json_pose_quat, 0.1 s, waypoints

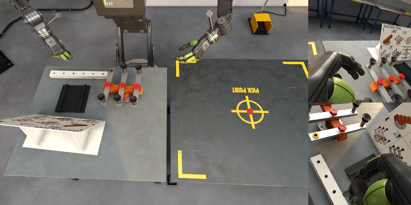R 355 -274 217, -25 1 -97, 83 52 -21, 21, tips 16 27 123, 23 63 125, 6 63 125, -10 43 56, -22 42 51. L 405 335 294, -13 -81 -57, -99 16 0, 44, tips 15 -17 124, 24 -76 125, 7 -76 125, -10 -40 66, -21 -39 60. Base. Camera 1013 252 965, -45 -4 -89, -4 100 -3
{"right": {"position": [0.355, -0.274, 0.217], "rotation": [0.112, -0.488, -0.864, 0.059], "gripper": 0.021, "thumb": [0.016, 0.027, 0.123], "index": [0.023, 0.063, 0.125], "middle": [0.006, 0.063, 0.125], "ring": [-0.010, 0.043, 0.056], "little": [-0.022, 0.042, 0.051]}, "left": {"position": [0.405, 0.335, 0.294], "rotation": [0.352, 0.573, -0.676, 0.300], "gripper": 0.044, "thumb": [0.015, -0.017, 0.124], "index": [0.024, -0.076, 0.125], "middle": [0.007, -0.076, 0.125], "ring": [-0.010, -0.040, 0.066], "little": [-0.021, -0.039, 0.060]}, "base": [0.000, 0.000, 0.000]}

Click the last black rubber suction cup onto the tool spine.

{"right": {"position": [0.357, -0.172, 0.211], "rotation": [0.072, -0.408, -0.909, 0.034], "gripper": 0.006, "thumb": [0.017, 0.044, 0.119], "index": [0.023, 0.054, 0.123], "middle": [0.006, 0.053, 0.121], "ring": [-0.010, 0.044, 0.056], "little": [-0.022, 0.042, 0.050]}, "left": {"rotation": [0.353, 0.573, -0.676, 0.300], "gripper": 0.043, "thumb": [0.015, -0.018, 0.124], "index": [0.024, -0.077, 0.126], "middle": [0.007, -0.077, 0.125]}}
